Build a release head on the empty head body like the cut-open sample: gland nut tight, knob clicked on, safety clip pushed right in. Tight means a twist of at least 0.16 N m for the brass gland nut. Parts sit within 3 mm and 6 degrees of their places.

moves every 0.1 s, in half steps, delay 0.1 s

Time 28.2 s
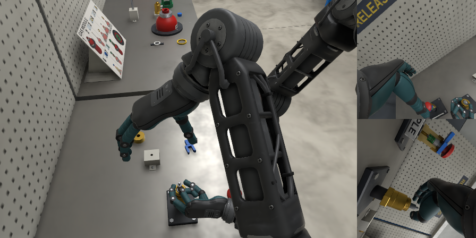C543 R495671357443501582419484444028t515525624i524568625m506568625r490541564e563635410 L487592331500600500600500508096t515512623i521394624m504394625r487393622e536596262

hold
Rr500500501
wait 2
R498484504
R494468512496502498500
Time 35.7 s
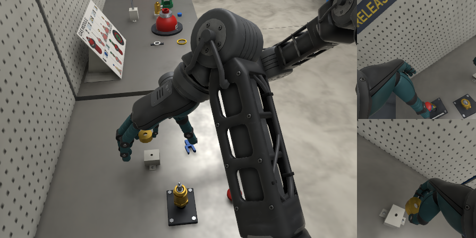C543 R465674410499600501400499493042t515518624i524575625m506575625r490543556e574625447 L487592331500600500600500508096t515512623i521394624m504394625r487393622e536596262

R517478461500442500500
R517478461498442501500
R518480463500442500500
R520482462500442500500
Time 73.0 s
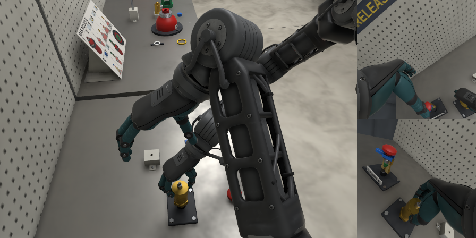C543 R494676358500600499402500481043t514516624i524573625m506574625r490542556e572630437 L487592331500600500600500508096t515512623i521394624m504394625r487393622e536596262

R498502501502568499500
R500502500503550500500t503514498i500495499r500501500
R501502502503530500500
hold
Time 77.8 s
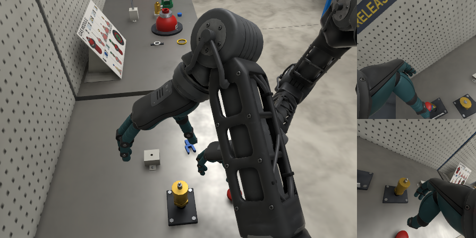C543 R525669364499600500409499541061t515509624i524585625m506585626r490540566e593637433 L487592331500600500600500508096t515512623i521394624m504394625r487393622e536596262

R573562517500482500500e548472562
R554558511500488500500e531476544
R532548507499494498500
R514530502
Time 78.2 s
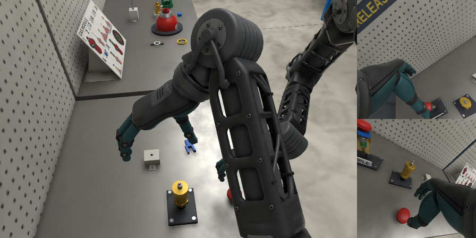C543 R537681367499600500405500532061t515509624i524585625m506585626r490540566e601633442 L487592331500600500600500508096t515512623i521394624m504394625r487393622e536596262

R506512501500498500500
R500502500
hold
hold
R497514500
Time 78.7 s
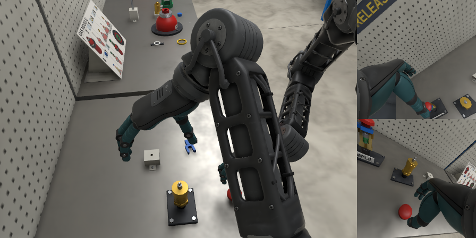C543 R538682367499600500405499531061t515509624i524585625m506585626r490540566e601632443 L487592331500600500600500508096t515512623i521394624m504394625r487393622e536596262

R496532498
R497544495
R498550497499500498500
R497544500
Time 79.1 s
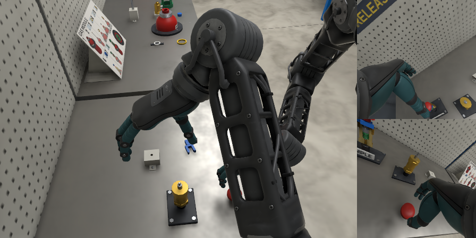C543 R537689366500600500405500531061t515509624i524585625m506585626r490540566e602633441 L487592331500600500600500508096t515512623i521394624m504394625r487393622e536596262

R498534501
R500524500
R502518499
R500510500
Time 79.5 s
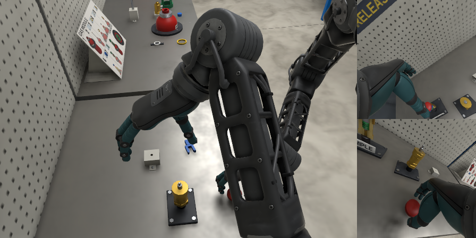C543 R537696366500600500405500531061t515509624i524585625m506585626r490540566e602634440 L487592331500600500600500508096t515512623i521394624m504394625r487393622e536596262

R500504500
hold
hold
Rt500506500i499495500m500495500
hold
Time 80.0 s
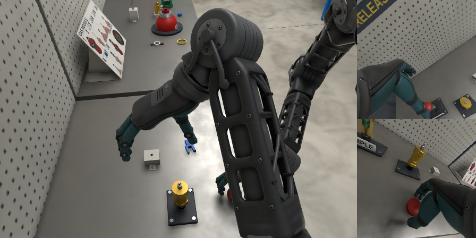C543 R537697366500600500405500531058t515510624i524584625m506583626r490540566e602634440 L487592331500600500600500508096t515512623i521394624m504394625r487393622e536596262

Rt500505500i500495500m500495500
Rt500504500i500495500m500495500
Rt500504500i500495500m500495500
Ri500495500m500494500
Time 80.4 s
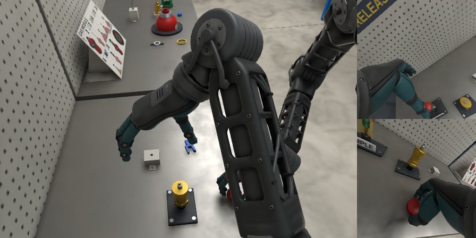C543 R537697366500600500405500531045t515516624i524577625m506576626r490540566e602634440 L487592331500600500600500508096t515512623i521394624m504394625r487393622e536596262

Rt500504500i500495500m500494500
Rt501508499m500496498
Rt502522496i499491498m500491497r500500498
Rt503535490i498485496m499486494r500500497
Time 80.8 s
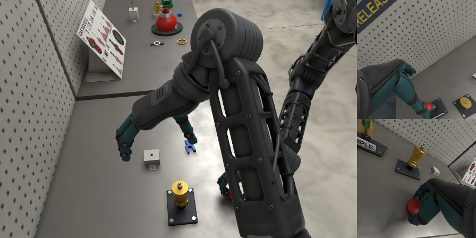C543 R537697366500600500405500531042t515517624i524574626m506574625r490540565e602634440 L487592331500600500600500508096t515512623i521394624m504394625r487393622e536596262

Rt503535490i498484496m499484495r500500497
Rt503536489i498482496m500482494r500500497
Rr500500497
Rr500500497
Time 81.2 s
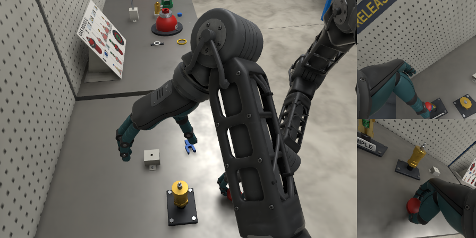C543 R537697366500600500405500531040t515519624i524574625m507574625r490540561e602634440 L487592331500600500600500508096t515512623i521394624m504394625r487393622e536596262

Rr500500497
R500496500
R497482500r500501498
R493462500e489498505
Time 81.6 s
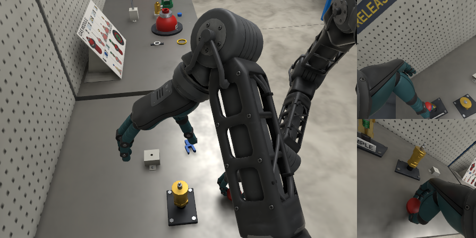C543 R537696366500600500405500531040t515519624i524574625m507574625r490541558e602634440 L487592331500600500600500508096t515512623i521394624m504394625r487393622e536596262

R483440497500498500500e480498507
R469424495500494500500t503536488r500501499e471498503
R451416490500488500500
R436416489500482500500
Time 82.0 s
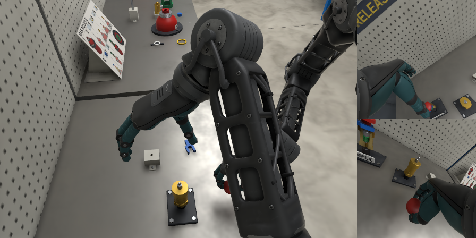C543 R531681365500600500404500527040t515519624i524574625m507574625r490542557e596633441 L487592331500600500600500508096t515512623i521394624m504394625r487393622e536596262

R428422487500480500500r499501499
R421428485500478500500
R414436485500476500500
R409444486500476500500e424486490
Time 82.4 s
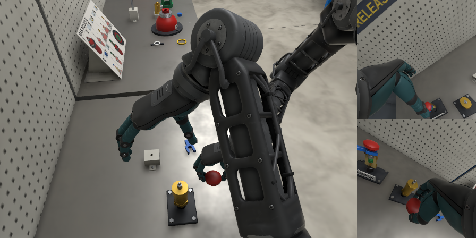C543 R514665362500600500401500510040t515519624i524574625m507574625r489543556e583633438 L487592331500600500600500508096t515512623i521394624m504394625r487393622e536596262

R409454486500476500500
R416466485500476500500
R435486487498482501500
R457502494498490501500
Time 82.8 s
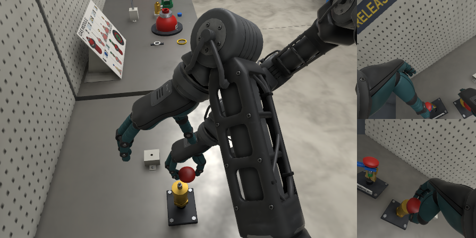C543 R496658359501600500400501494040t515519624i524574625m507574625r489543556e570630436 L487592331500600500600500508096t515512623i521394624m504394625r487393622e536596262

R480506497
R494502499
hold
hold
hold
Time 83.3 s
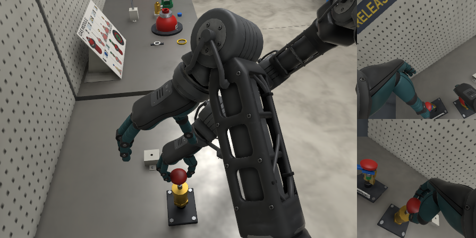C543 R494659359500600500400500492040t515519624i524574625m507574625r489543556e569630435 L487592331500600500600500508096t515512623i521394624m504394625r487393622e536596262

R503510500
R504518502501500502500
R504522502
R501522502
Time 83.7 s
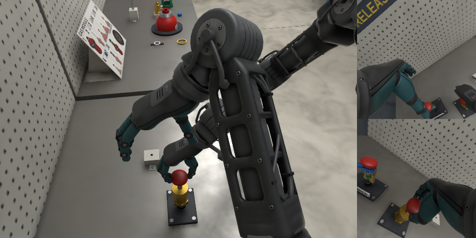C543 R494662359500600500400500492040t515519624i524574625m507574625r489543556e570630435 L487592331500600500600500508096t515512623i521394624m504394625r487393622e536596262

R500520500
R500516500
R500512500
R500510500
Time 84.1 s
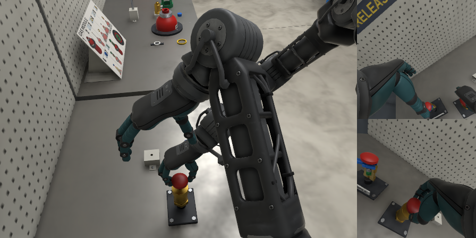C543 R494665359500600500400500492040t515519624i524574625m507574625r489543556e571631435 L487592331500600500600500508096t515512623i521394624m504394625r487393622e536596262

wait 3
R501502502
R501498502
R501494502
R500492500
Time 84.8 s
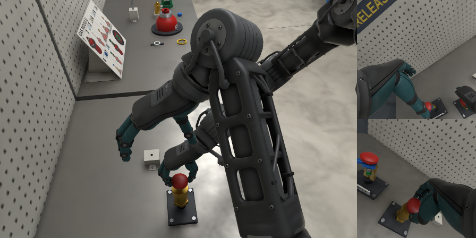C543 R494665359500600500400500492040t515519624i524574625m507574625r489543556e571631435 L487592331500600500600500508096t515512623i521394624m504394625r487393622e536596262

hold
R500496500
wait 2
R500500500
R500504500t502527493i499486497m499486496
Rt501509498i500495499m500495499
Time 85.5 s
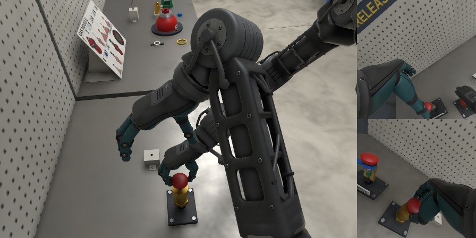C543 R494665359500600500400500492040t515519624i524574625m507574625r489543556e571631435 L487592331500600500600500508096t515512623i521394624m504394625r487393622e536596262

Rt500499500i500501500m500501500
Rt500497500i499503500m500503500
Rt500496500i499505500m500505500
Rt500489500i499512500m500511500r500498504
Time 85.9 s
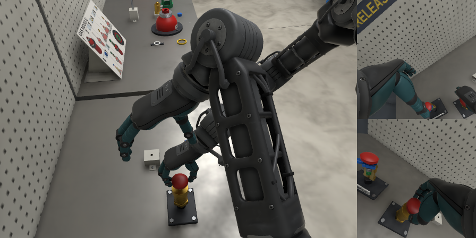C543 R494665359500600500400500492046t515516624i524577626m507577626r489543556e571631435 L487592331500600500600500508096t515512623i521394624m504394625r487393622e536596262

Rt500492500i500509500m500507500r500499505
Rt500496500i500503500r501499505
Rr501499506
Rt500501500
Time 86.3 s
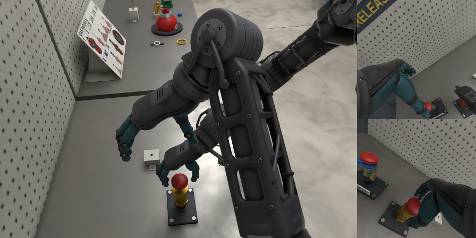C543 R494665359500600500400500492062t515508624i524585626m507585626r490541561e571631435 L487592331500600500600500508096t515512623i521394624m504394625r487393622e536596262

Rr500499504
hold
hold
R500488507
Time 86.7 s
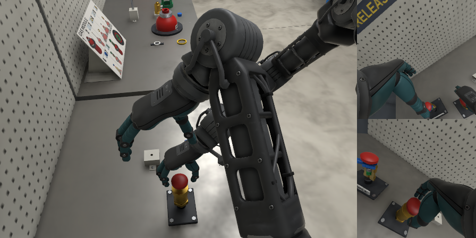C543 R494665359500600500400500492061t515509624i524585626m507585626r490540566e571631435 L487592331500600500600500508096t515512623i521394624m504394625r487393622e536596262

R501476519500498500500
R503474542497496500500
R504482565494494499500t500506500i500495500m500494500e521466568
R508492587494492499500t500512500i500489500m500488500
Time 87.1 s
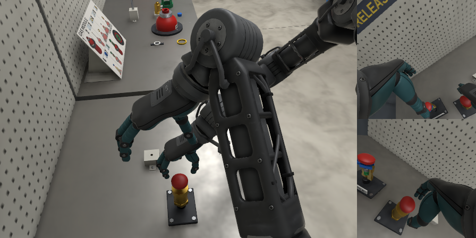C543 R495661367500600498401500490058t515510624i524583626m507583626r490540566e573627444 L487592331500600500600500508096t515512623i521394624m504394625r487393622e536596262

R507502600494490499500t500512500i500488500m500488500
R507512600493490500500t500511500i500489500
R507518600493490500500t500503500m500494500
R507522600494490499500t500502500
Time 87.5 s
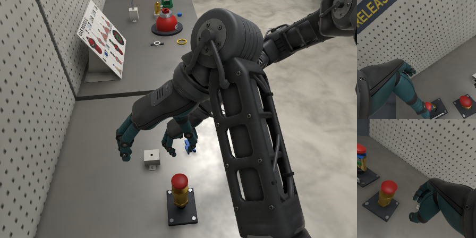C543 R496663388501600493402500483032t515523624i524569626m507571626r490540566e583613462 L487592331500600500600500508096t515512623i521394624m504394625r487393622e536596262

R505526601493490497500i500498499m500498499
R505530597492490499500t501508499i500496499m499496499r500500498e522408556
R506534596492490499500t500502500i500501500m499500500r500501500
R508540595493490497500i500501500m500501500r500500501
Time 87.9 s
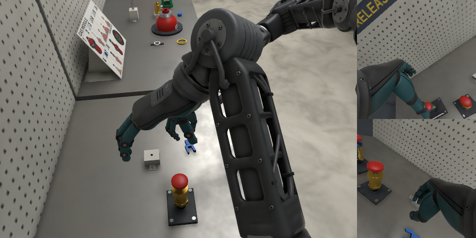C543 R498669409503599488403500475024t516527624i524566625m506567625r490540565e588594474 L487592331500600500600500508096t515512623i521394624m504394625r487393622e536596262

R506544591494490499500r500500501
R504548585494492499500
R501550575494494499500
R502548552497496500500
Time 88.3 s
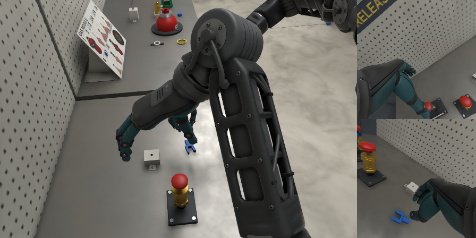C543 R499679428505599484405500469028t515525624i524568625m506569625r490540566e588585477 L487592331500600500600500508096t515512623i521394624m504394625r487393622e536596262

R502542528
R501524509
R500508503
hold
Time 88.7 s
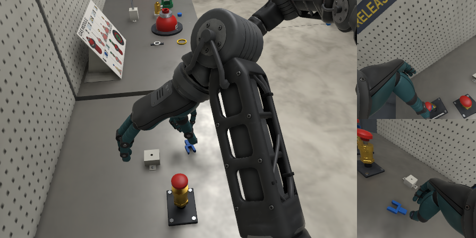C543 R499685431505599484405500468028t515525624i524568625m506569625r490540566e588588477 L487592331500600500600500508096t515512623i521394624m504394625r487393622e536596262

hold
R502500499
hold
R502510496
R503528490499498498500
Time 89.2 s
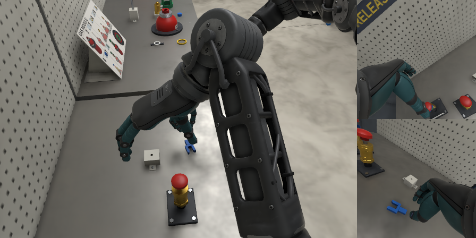C543 R499685432505599484405500468028t515525624i524568625m506569625r490540566e588588476 L487592331500600500600500508096t515512623i521394624m504394625r487393622e536596262

R506544484
R506550481
R506546484
R504536488
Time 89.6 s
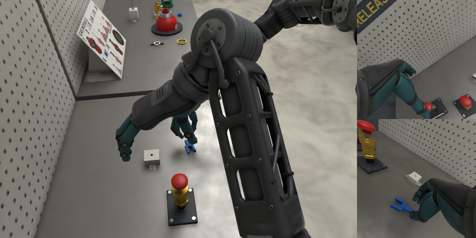C543 R500694428506598483405500468028t515525624i524568625m506569625r490540566e588597473 L487592331500600500600500508096t515512623i521394624m504394625r487393622e536596262

R501526492
R503518493
R502512496
hold
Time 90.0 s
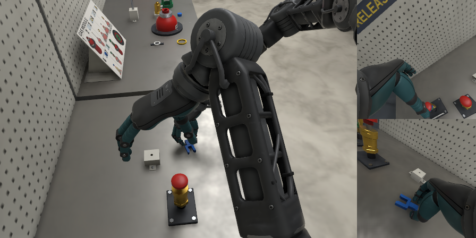C543 R501700426506598484405500467028t515525624i524568625m506569625r490540566e588601471 L487592331500600500600500508096t515512623i521394624m504394625r487393622e536596262

hold
Rm500500501
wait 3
Rt500505500i500496500m500496500
hold
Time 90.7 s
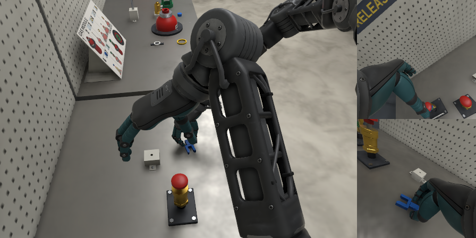C543 R501700426506598484405500467026t515526624i524567625m507567625r490540566e588601471 L487592331500600500600500508096t515512623i521394624m504394625r487393622e536596262

Rt500505500m500495500
Rt500504500i500496500m500496500
Rt500504500m500496500
Rt500504500i500496500m500496500
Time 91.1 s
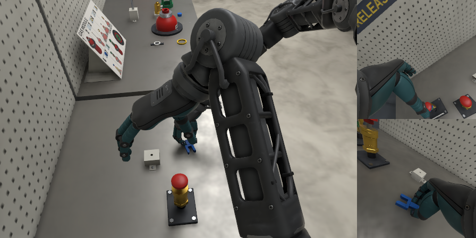C543 R501700426506598484405500467014t515532624i524562625m507561625r490540566e588601471 L487592331500600500600500508096t515512623i521394624m504394625r487393622e536596262

Rt500505500i500496501m500496501
Rt499500500m500501501
Rt500505498i500499499m500499499
Rt501513496i499496498m499496498r500500498
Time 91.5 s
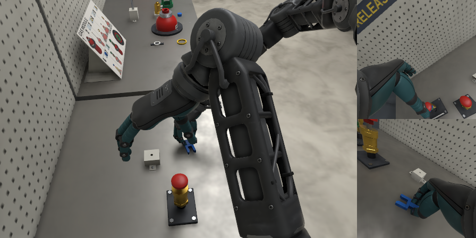C543 R501700426506598484405500468012t515533625i524559626m507560625r490540566e588601471 L487592331500600500600500508096t515512623i521394624m504394625r487393622e536596262

Rt502520493i499493497m499492497r500500497
Rt502519493i498491497m499491497r500500497
Rt502519493i498490496m499490496r500500497
Rr500500497
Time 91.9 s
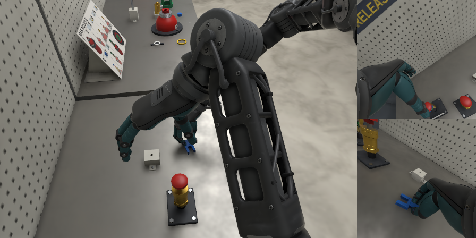C543 R501700426506598484405500467009t515536624i523560625m506560625r490540563e588601471 L487592331500600500600500508096t515512623i521394624m504394625r487393622e536596262

Rr500500497
Rr500500497
hold
R502494499r500501497
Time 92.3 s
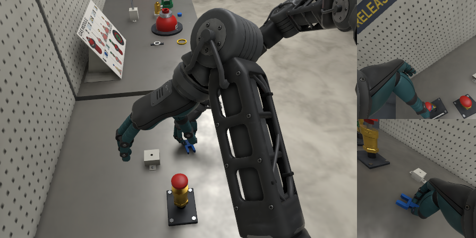C543 R501700426506598484405500467009t515536624i523560625m505559625r490540559e588601471 L487592331500600500600500508096t515512623i521394624m504394625r487393622e536596262

R504478495
R506462484498508501500
R511452470499518498500m500491496r500501499e535496505
R518450456499528498500
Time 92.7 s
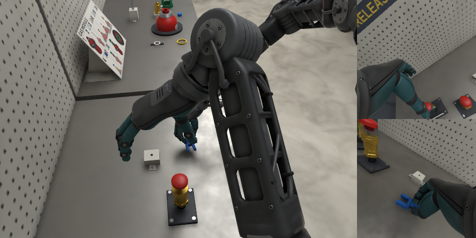C543 R502693423505598483404500473009t515536624i523560625m505559625r490542557e592599473 L487592332500600500600500508096t515512623i521394624m504394625r487393622e536596262

R523452445500540500500
R524456440500550500500
R524462437500556500500
R522468438500556500500
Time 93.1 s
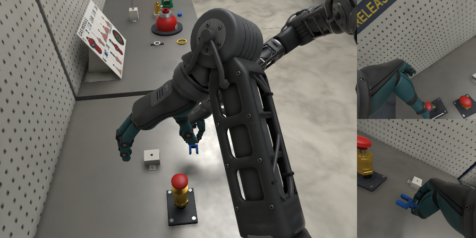C543 R507683410499598482400501507009t515536624i523560625m506559625r490542556e607612464 L487592331500600500600500508096t515512623i521394624m504394625r487393622e536596262

R521472436500556500500
R522476433502556499500
R521478432502554499500
R519480430500554500500
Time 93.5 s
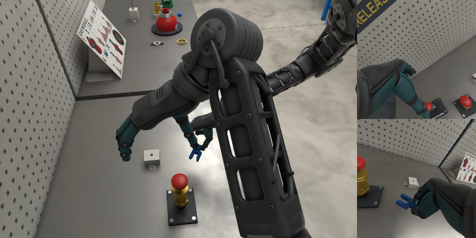C543 R512677397492598484412501547009t515536624i523560625m506559625r490542556e615631443 L487592331500600500600500508096t515512623i521394624m504394625r487393622e536596262

R519482430500554500500e495560389
R518484429502554499500e484550387
R514484429502554499500e476540385
R512484426499554498500e465530395
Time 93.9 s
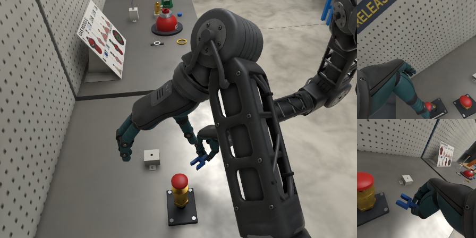C543 R515673383486598489438500579009t515536624i523560625m506559625r490542556e613641418 L487592331500600500600500508096t515512623i521394624m504394625r487393622e536596262

R509486425499552498500t501518493r500501500e461522396
R505488428502552499500e460514391
R500490427502552499500e450506398
R491490431500548500500e438500419
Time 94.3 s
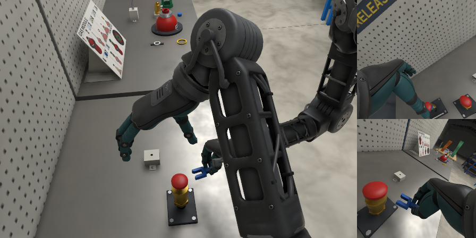C543 R517670368483598495474500597009t515536624i523559625m506559625r490543556e604644396 L487592331500600500600500508096t515512623i521394624m504394625r487393622e536596262

R478492447500534500500
R473498468499518498500
R485502486499508498500
R495500496
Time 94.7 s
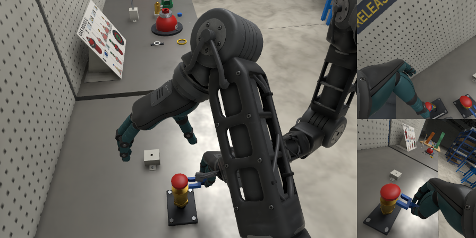C543 R512669360483598498491500600009t515536624i523559625m506559625r490543556e596643386 L487592331500600500600500508096t515512623i521394624m504394625r487393622e536596262

hold
hold
R494502499502498499500
R492504499502496496500
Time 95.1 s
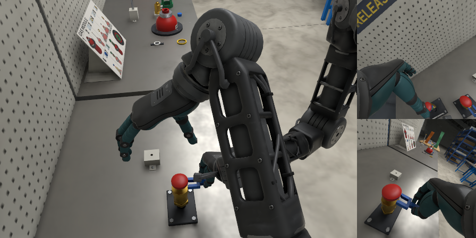C543 R512670360483599498491500600009t515536624i523559625m506559625r490543556e595643386 L487592331500600500600500508096t515512623i521394624m504394625r487393622e536596262

R489506498502496496500
R488506496502496496500
R485504496503496498500
R480502497
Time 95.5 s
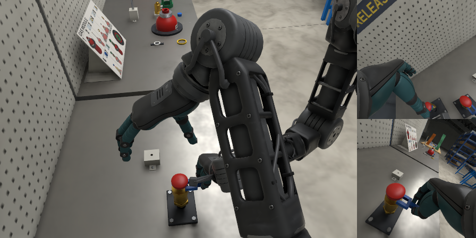C543 R509671360486599500488498599009t515536624i523559625m506559625r490543556e592643385 L487592331500600500600500508096t515512623i521394624m504394625r487393622e536596262

R479500498
R480500499e478498501
R482500498e479498505
R483500500e482498503
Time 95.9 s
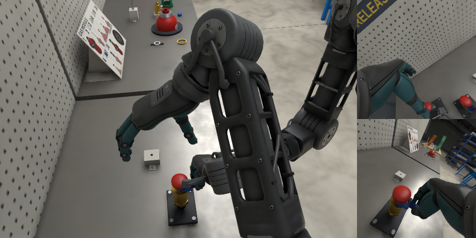C543 R506671359486599500488498599009t514535624i523559625m506559625r490543556e588643385 L487592331500600500600500508096t515512623i521394624m504394625r487393622e536596262

Re488498501
hold
R500502500
hold
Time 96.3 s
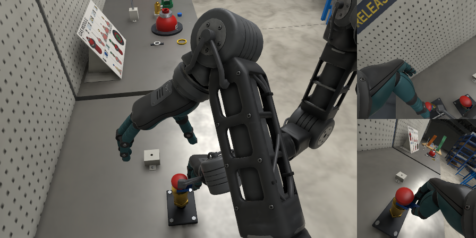C543 R504671359486599500488498599009t514535624i523559625m506559625r490543556e587642385 L487592331500600500600500508096t515512623i521394624m504394625r487393622e536596262

hold
R494502499
R492502499
R489502498
R490502500
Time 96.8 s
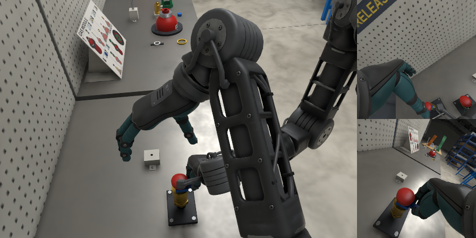C543 R503671359486599500488498599009t514535624i523559625m506559625r490543556e586642385 L487592331500600500600500508096t515512623i521394624m504394625r487393622e536596262

R492502499e488498504
R492502499e487500506
hold
hold
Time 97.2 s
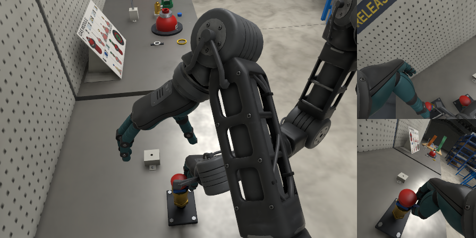C543 R501670359486599500488498599009t514535624i523559625m506559625r490543556e584642385 L487593331500600500600500508096t515512623i521394624m504394625r487393622e536596262

hold
R500502500
Rt502514496i499493498m500493497
R500502500t501505499i500498499m500497499
Rt500499500i500501500m500501500
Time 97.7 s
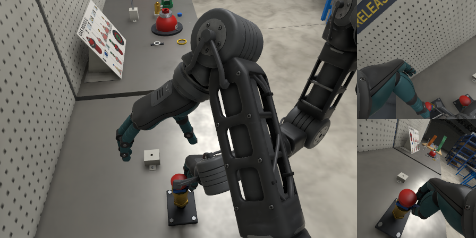C543 R501670359486599500488498599009t514535624i523559625m506559625r490543556e584642385 L487592331500600500600500508096t515512623i521394624m504394625r487393622e536596262

Rt500497500i500503500m500503500
Rt500495500i500505500m500505500
Rt500491500i500509500m500509500r500498504
Rt501493500i500506500m500506500r500497506
